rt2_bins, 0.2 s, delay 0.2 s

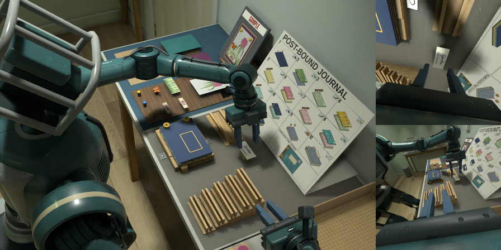R 448 -275 182, 1 95 -30, 100 1 4, 18. L 568 8 75, 0 -30 -95, 100 0 0, 44. Base. Camera 63 -718 1021, 28 65 -71, 92 -39 0

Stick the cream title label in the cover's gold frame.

0 128 128 128 128 128 128 213 128 128 128 128 128 128 152 128 128 128
